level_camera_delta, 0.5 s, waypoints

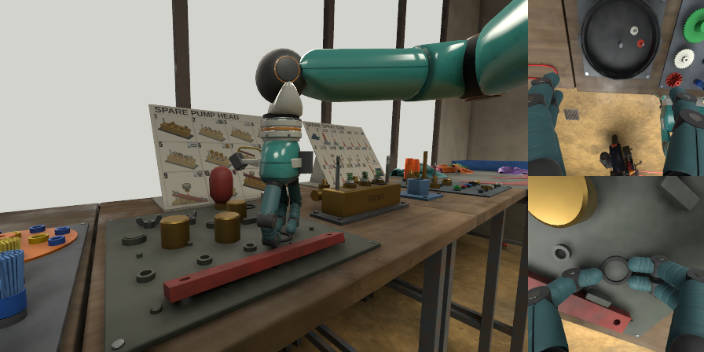R 24 129 332, 0 100 1, 35 -1 94, 27, tips 0 -23 129, 12 20 130, -12 21 130. L -577 -64 -107, 0 100 0, 82 0 57, 126, tips 0 75 145, 12 -74 147, -12 -74 147. Base. Head -34 6. Camera 128, 0 10 99, 100 0 0

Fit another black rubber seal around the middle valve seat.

R500486500500500500498t500502500i500500500m500499500 L500500501500500500500 B500500500
